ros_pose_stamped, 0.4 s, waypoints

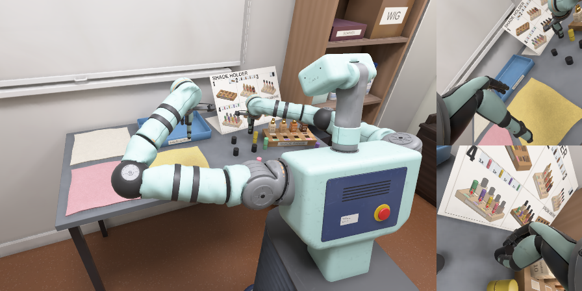R 693 12 53, 0 0 -100, 90 -43 0, 18, tips 12 24 104, 18 53 104, 4 55 105. L 450 364 231, 0 0 -100, -100 0 0, 81, tips 13 10 103, 18 -89 104, 3 -89 105. Base. Camera -341 476 707, 79 -23 -56, -25 -97 4
right_pose: {position: {x: 0.6926, y: 0.0120, z: 0.0531}, orientation: {x: 0.846, y: 0.534, z: 0.000, w: 0.001}}
right_gripper: {position: 0.0176}
right_thumb: {thumb_x: 0.0124, thumb_y: 0.0236, thumb_z: 0.1037}
right_index: {index_x: 0.0180, index_y: 0.0526, index_z: 0.1045}
right_middle: {middle_x: 0.0037, middle_y: 0.0551, middle_z: 0.1046}
left_pose: {position: {x: 0.4504, y: 0.3644, z: 0.2310}, orientation: {x: 0.707, y: -0.707, z: 0.000, w: 0.001}}
left_gripper: {position: 0.0806}
left_thumb: {thumb_x: 0.0127, thumb_y: 0.0103, thumb_z: 0.1033}
left_index: {index_x: 0.0178, index_y: -0.0890, index_z: 0.1043}
left_middle: {middle_x: 0.0034, middle_y: -0.0895, middle_z: 0.1053}
base: {forward: 0.0000, left: 0.0000, turn_left: 0.000}

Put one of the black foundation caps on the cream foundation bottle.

right_pose: {position: {x: 0.6920, y: 0.0067, z: 0.1355}, orientation: {x: 0.843, y: 0.538, z: 0.000, w: 0.001}}
right_gripper: {position: 0.0023}
right_thumb: {thumb_x: 0.0141, thumb_y: 0.0399, thumb_z: 0.0984}
right_index: {index_x: 0.0173, index_y: 0.0428, index_z: 0.1009}
right_middle: {middle_x: 0.0035, middle_y: 0.0490, middle_z: 0.1019}
left_pose: {position: {x: 0.4505, y: 0.3644, z: 0.2308}, orientation: {x: 0.707, y: -0.707, z: 0.000, w: 0.001}}
base: {forward: 0.0001, left: 0.0002, turn_left: 0.000}
